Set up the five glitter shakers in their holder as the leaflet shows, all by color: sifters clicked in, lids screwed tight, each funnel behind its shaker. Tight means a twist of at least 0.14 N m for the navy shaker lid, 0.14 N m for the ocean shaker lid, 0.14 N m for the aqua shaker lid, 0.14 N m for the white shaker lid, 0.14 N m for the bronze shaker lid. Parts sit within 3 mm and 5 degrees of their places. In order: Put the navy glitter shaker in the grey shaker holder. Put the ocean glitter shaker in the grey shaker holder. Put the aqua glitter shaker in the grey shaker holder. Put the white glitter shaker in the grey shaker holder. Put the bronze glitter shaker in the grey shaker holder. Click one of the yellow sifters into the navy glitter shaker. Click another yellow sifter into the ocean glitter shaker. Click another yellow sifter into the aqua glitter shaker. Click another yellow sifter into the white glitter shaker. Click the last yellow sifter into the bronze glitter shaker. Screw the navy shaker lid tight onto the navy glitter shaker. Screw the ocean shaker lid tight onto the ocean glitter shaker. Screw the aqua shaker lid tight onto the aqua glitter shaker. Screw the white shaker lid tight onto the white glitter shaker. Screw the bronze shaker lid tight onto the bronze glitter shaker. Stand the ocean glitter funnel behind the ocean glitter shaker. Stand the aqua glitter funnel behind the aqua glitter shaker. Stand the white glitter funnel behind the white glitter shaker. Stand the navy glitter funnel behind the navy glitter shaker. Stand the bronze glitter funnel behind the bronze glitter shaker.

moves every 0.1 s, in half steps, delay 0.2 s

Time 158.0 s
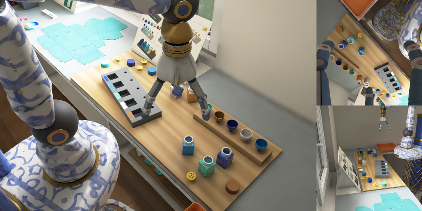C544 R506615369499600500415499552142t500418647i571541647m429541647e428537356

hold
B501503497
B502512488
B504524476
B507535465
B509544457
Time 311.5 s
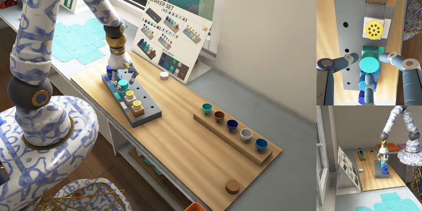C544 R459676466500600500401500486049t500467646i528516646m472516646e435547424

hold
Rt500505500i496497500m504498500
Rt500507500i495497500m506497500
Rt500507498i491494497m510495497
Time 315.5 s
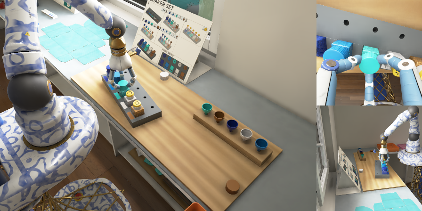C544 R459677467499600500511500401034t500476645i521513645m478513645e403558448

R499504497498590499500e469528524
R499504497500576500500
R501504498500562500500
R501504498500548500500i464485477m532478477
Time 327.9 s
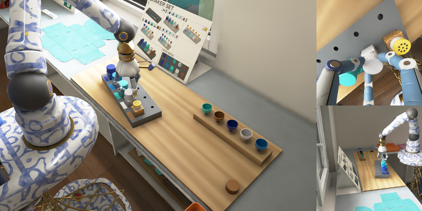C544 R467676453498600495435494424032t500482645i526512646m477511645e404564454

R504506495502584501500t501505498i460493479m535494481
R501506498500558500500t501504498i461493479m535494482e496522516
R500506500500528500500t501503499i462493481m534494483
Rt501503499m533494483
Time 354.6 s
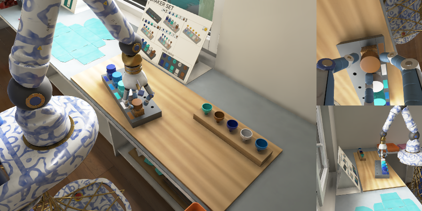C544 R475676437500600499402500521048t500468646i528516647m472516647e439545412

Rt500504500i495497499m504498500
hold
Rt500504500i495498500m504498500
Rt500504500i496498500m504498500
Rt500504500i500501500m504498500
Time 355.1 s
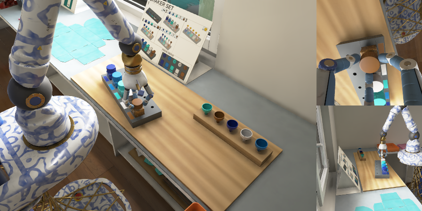C544 R475676437500600499402500521041t500471646i525514646m475514647e439545412

Rt500499500i498499499m501500500
Rt500510496i485491493m513492494
Rt500518492i474485486m522487487
Rt500521490i473484484m525485484
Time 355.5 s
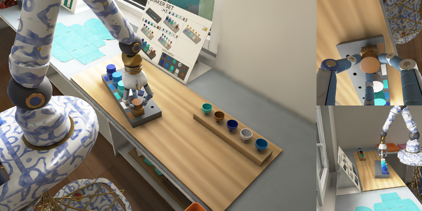C544 R475676437500600499402500521038t500473646i525514647m478513647e439545412

Ri474484486m525487486
R502500501
R502502501m524487487
R502504501499514502500i474484485
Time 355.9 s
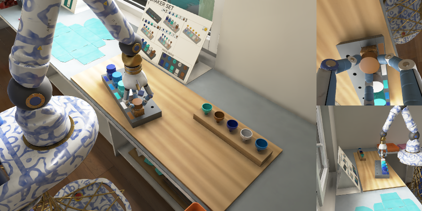C544 R475676437500600499402500521034t500475645i522513646m480512645e439545412

R503504499499542502500t500521490i472483483m525485485
R503504499498570499500t500524489i469481480m528483482
R503504499498590499500t500526487i466479477m531481479
R503502497500600500500t500527486i465478475m532481477
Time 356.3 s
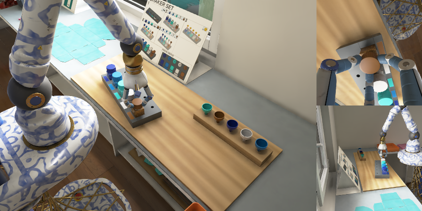C544 R475677437499600499409500541034t500475645i523513646m480512645e439545413

R503502497501604498500
R502504496499606497500
R501502498498606499500
R501502498500606500500
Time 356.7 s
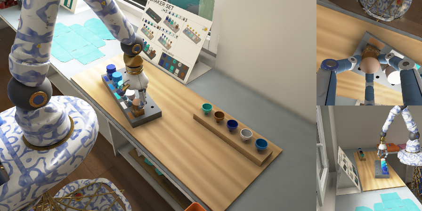C544 R475677437499600498460501591033t500475645i523513646m481512645e437545416

R502502496500604500500e486506524
R502502496500604500500
R501502498498604499500
R499502497498604499500
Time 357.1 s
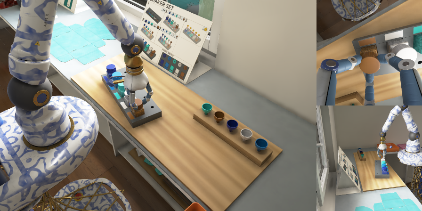C544 R475677436498600499535502594033t500475645i523513646m481512645e434546421

R499502497499606497500
R499502497499606497500
R498502499500604500500
R498502499500604500500
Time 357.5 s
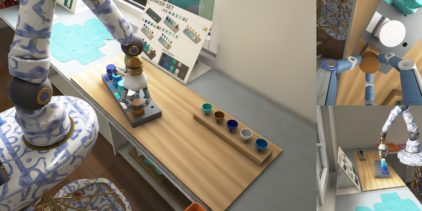C544 R475677436498600499591502542033t500475645i523513646m481512645e431547425

R496502498498604499500e478510532
R496502498499604497500
R497502501499604497500t500527485i464479475m531480478
R497502501500604500500
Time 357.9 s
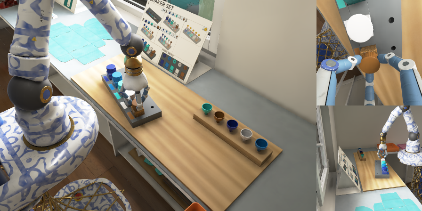C544 R474677436498600500594502466033t500475645i523513646m481512645e428549430

R499502502500604500500
R499502502498604499500
R499502502498604499500e472524543
R499502502498604499500
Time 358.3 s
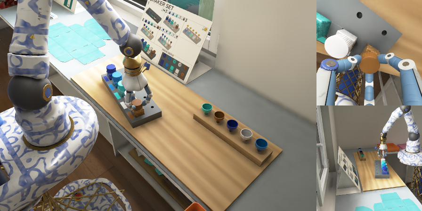C544 R474677437499600501544501410033t500475645i523513646m480512645e424551436

R501502503498604499500
R501502503500604500500
R501502503500604500500
R501502503498598499500
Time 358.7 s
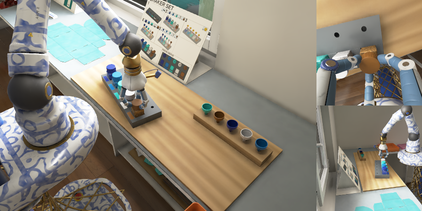C544 R474677437499600500468500405033t500475645i522513646m480512645e418556445

R503502503498590499500
R504502502500576500500e485530533
R502500501500560500500
R503502499500548500500
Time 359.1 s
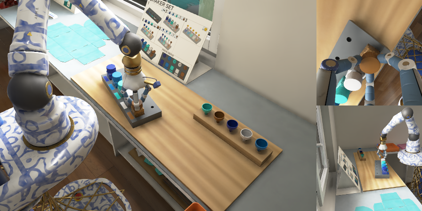C544 R474677438500600499415499448033t500476645i524512646m481513645e414562452

R503502499500538500500t501527486m528478479
R503500499500524500500t501527486i461482474m526476479
R502500501500510500500t501527486i460484474m526474479
Rt501527486i459485474m525472479
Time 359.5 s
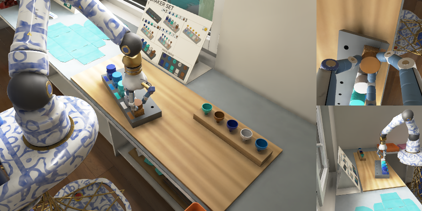C544 R474677438500600499403500478034t500476645i526509646m484516645e412566456

hold
Rt501527486i458486474m524471479
Rt500514494i477491490m515486491
Rt500500499i500499500m501500500
R503498499t500499500i501500500m499500500
Rt500499500i501501500m499500500
R501488498t500498500m498500500
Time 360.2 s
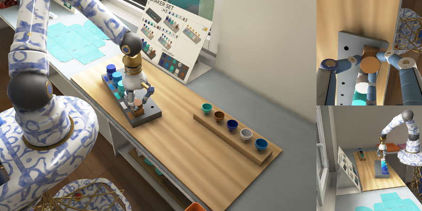C544 R475677438500600499402500480037t500474645i528509646m483518645e411566456

R498466499t500498500i501501500m498500500
R498452499501500498500t500493501i503504500m491501500
R500448500t500495501i502505500m490500501
R500460500t500496501i501505500m492499501
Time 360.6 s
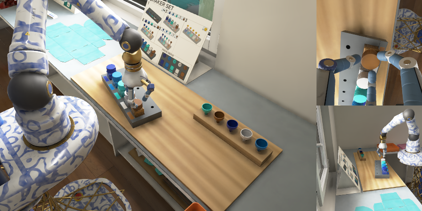C544 R475672438500600500402500480041t500472645i529510646m481519645e410565455

R500482500i499504500
R500496500m498499500
Rt500499500
hold
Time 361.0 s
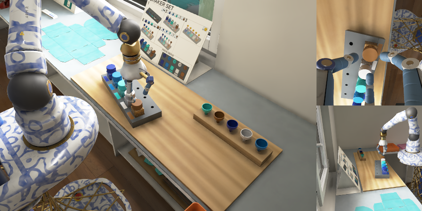C544 R475666437501600500402500480050t500467646i530516647m472518646e406561451

B501496500
B503484500
B507468500
B509457499
B510453499
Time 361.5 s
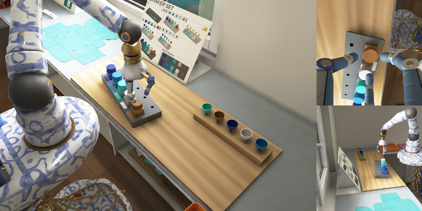C544 R476665436501600499402501480051t500466646i529517647m471517646e408561450

B509457499
B507467500
B503483500
hold
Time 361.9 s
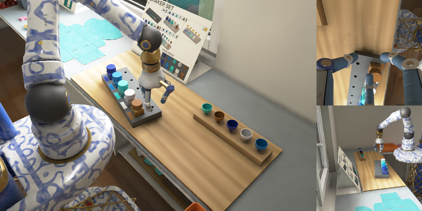C544 R493666424500600500402500480051t500466646i529517647m471517646e423561438

hold
hold
hold
hold
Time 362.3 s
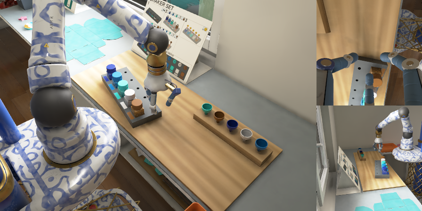C544 R496665422500600500402500480051t500466646i529517647m471517646e427561436

R516486493500498500500
R538474485500496500500
R568482476500488500500
R593498469500478500500
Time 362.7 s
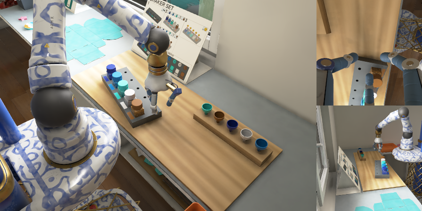C544 R497664421501600500402500479051t500466646i529517647m471517646e428561435

R606508463500474500500
R606510461500472500500
R606510461500472500500
R606510463501472498500
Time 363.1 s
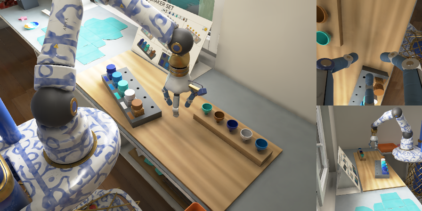C544 R515663415500600500406500466051t500466646i529517647m471517646e445562434

R606510461501472498500
R606510461501472498500e593542473
R608512462502472496500e588546469
R608512464502472496500
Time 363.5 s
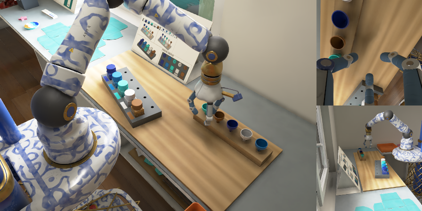C544 R538665406499600499415498447051t500466646i529517647m471517646e468569430

R606512463501472498500
R606512463501474498500
R606512463502474496500
R600516467502476496500
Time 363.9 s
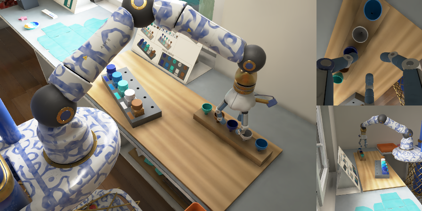C544 R561668398499600499428498431051t500466646i529517647m471517646e487580422

R573528475502484496500
R542536487
R517526496
hold
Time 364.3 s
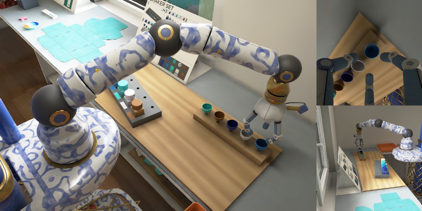C544 R580672391499600499440499420051t500466646i529517647m471517646e502594407

hold
hold
hold
hold
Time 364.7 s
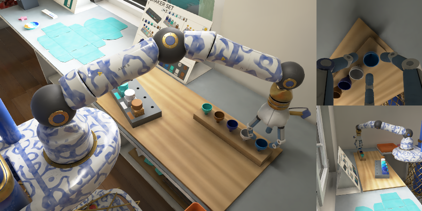C544 R583675390500600500440500420051t500466646i529517647m471517646e504597406

R502498501
R503498499
hold
hold
hold
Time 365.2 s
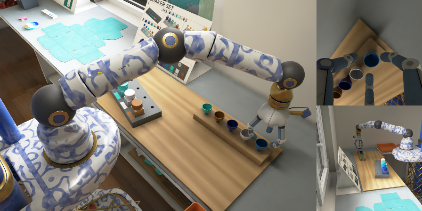C544 R583675390500600500440500420051t500466646i529517647m471517646e504597406

R495512496
R490522492
R491528494
R496528498
R500518500
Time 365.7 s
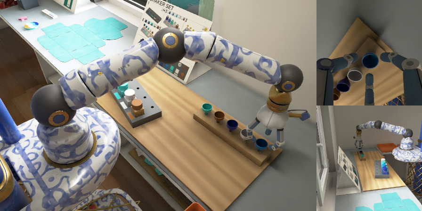C544 R582677389500600500440500420051t500466646i529517647m471517646e504597406

hold
hold
Rt500502500i498499500m502499500
R500500500t500507500i493496500m506496500
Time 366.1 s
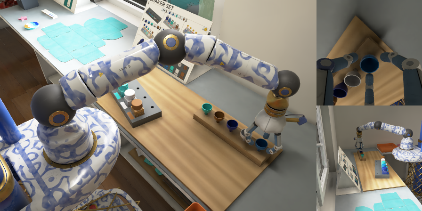C544 R582681389500600500440500420051t500466646i529517647m471517646e504598407

Rt500506500i495497500m504497500
Rt500504499i493496498m506496498
Rt500501500i499499500m501499500
Rt500503501i496498501m503498501
Ri497499501
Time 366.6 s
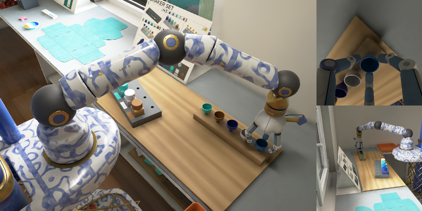C544 R582681389500600500440500420039t500472646i524513646m476514646e504598407

Rt500504500i497498500m503498500
Rt500505498i494496497m507496497
Rt500511495i485491493m515491493
Rt500517492i478487488m522487488
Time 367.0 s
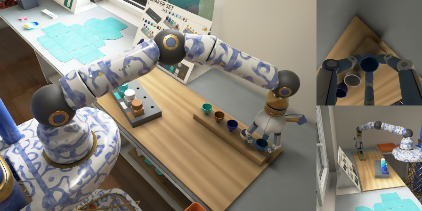C544 R582681389500600500440500420036t500474647i522513647m477513647e504598407

hold
R498496499
R498476499t500510496i486492493m514491493
R499450502502498501500
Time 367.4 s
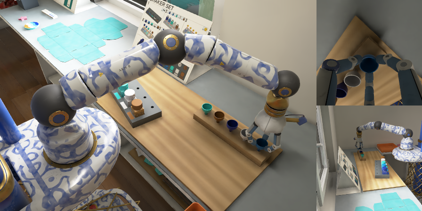C544 R582681389500600500440500420033t500476646i520511646m478513646e504598407

R493424508501488503500e488470502
R481412516499478502500
R458424535500458500500t500512495i485492493m515491493
R438446552500440500500t500514494i483491491m518490491
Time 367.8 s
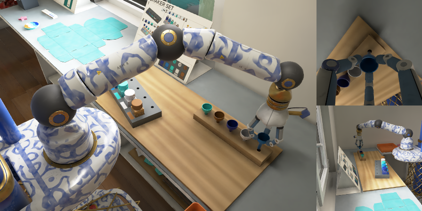C544 R581671390500600500443500418033t500475646i520511646m478513646e503594407

R424472564499430502500t500516493i481489490m520489490
R418492568497426501500i480489489m521488489
R418502570497424501500
R415504571499424502500
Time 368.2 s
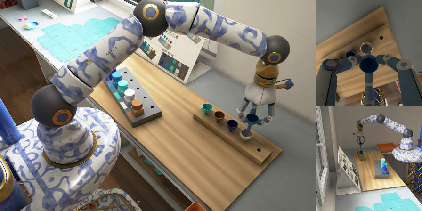C544 R569659400500600500479501402033t500475646i520511646m478513646e491579415

R418504570499424502500e435456523
R418504570499426502500
R418504570499426502500
R416504569499426502500
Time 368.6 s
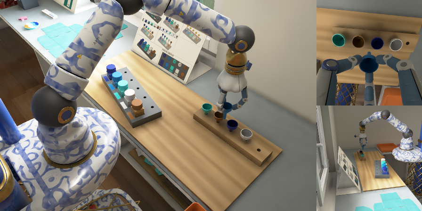C544 R551660415501600500535500406033t500475646i520511646m478513646e476567421

R416504569499426502500
R418502570499426502500
R418502568499426502500
R418504568499426502500
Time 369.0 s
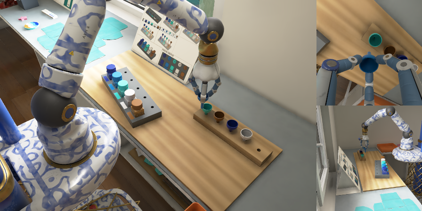C544 R533661430500600500579500439033t500475646i520511646m478513646e462559422

R418504568500426500500
R418504568502426501500e461486499
R418502568501426503500
R418502570499426502500m520487489
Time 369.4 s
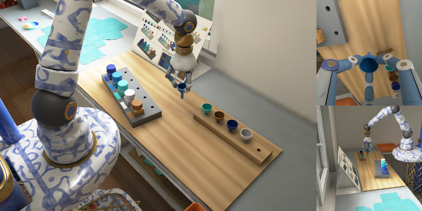C544 R516662445501600500600499491033t500475646i520511646m478513646e453553420

R418504570500426500500
R418504568500428500500
R418502568499428502500
R418502568501426503500
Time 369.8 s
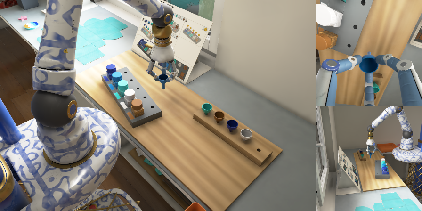C544 R498663460500600500589500546033t500475646i520511646m478512646e446551421

R416504568502426501500
R418504568500428500500
R418504568500438500500
R425508562502452501500
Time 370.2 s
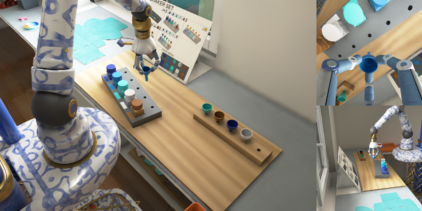C544 R481664475500600500552500586033t500475646i520511646m478512646e441552423

R445520545502472501500
R471530525502488501500
R489522511
hold
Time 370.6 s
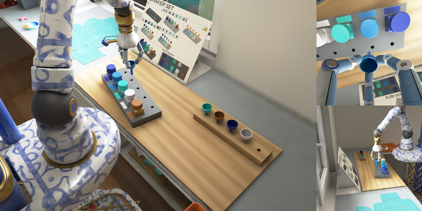C544 R465666487500600500518500598033t500475646i520512646m478512646e438555428

R501500498
hold
R502502501i482488490
R504516502497500501500
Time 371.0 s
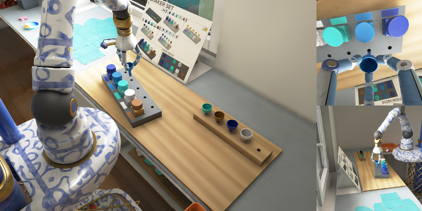C544 R464669489500600500516500599033t500475646i520512646m478512646e438556430

R505530504493500501500
R505528504495500502500
R502518501t500514494i484491492m517489491
R501512498t500511496i487493494m514491493
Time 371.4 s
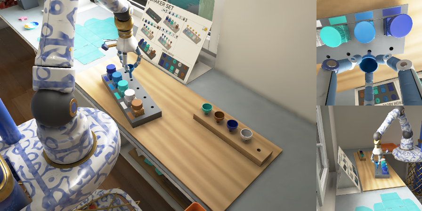C544 R465672489499600498516502599033t500475646i520511646m478512646e438559432

R500512500
R500508500
Ri488492494
hold
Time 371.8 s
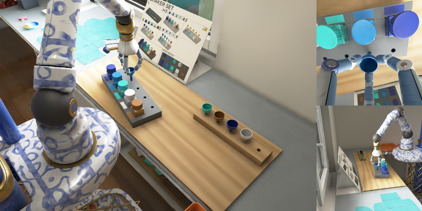C544 R465676489499600497516503599033t500475646i520511646m478512646e439561434

hold
R500512500e493506508
R500522500
R500526500
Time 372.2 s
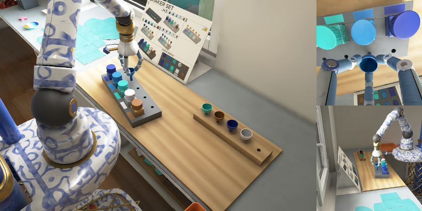C544 R465676489499600497516503599033t500475646i520511646m478512646e439561434

R500522500
hold
R500504500
Rt499513495i486492494m515490493
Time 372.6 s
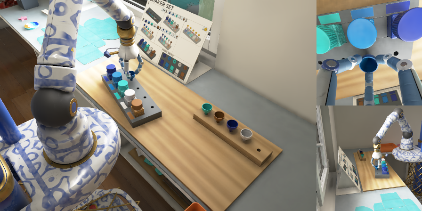C544 R465681489499600497516503599033t500475646i520511646m478512646e439563437

Ri485492493m516489492
Rt500511496i488493495m513491494
R500500500t500504499i496498499m505497499
R500498500t500499500i501500500m500501500
Rt500499500i501500500m499501500
R500494500t500498500i501501500m499501500
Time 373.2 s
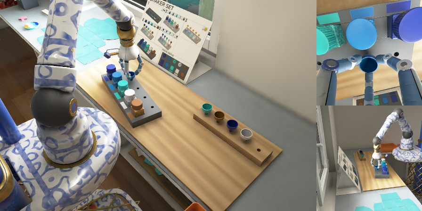C544 R465681489499600497516503599034t500474646i521511646m478512646e439564437

R501476498503500499500t500498500i502501500m498501500
R507460492505500498500t500494500i506504500m495502500
R535462473i507504500m495503500
R566474454
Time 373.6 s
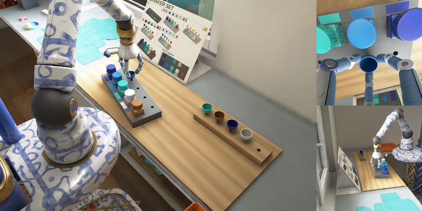C544 R465679489499600498516502599038t500472647i523512647m476514646e439562436

R584484441500500500500i503502500
R586490438t500499500
R586494438
R588496437
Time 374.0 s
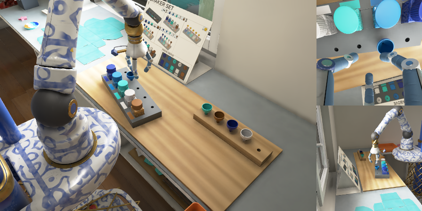C544 R477673481500600500516500599050t500467647i529516647m471517647e444557429

R588496437
R588494437
R588494438
R588494438e537506483
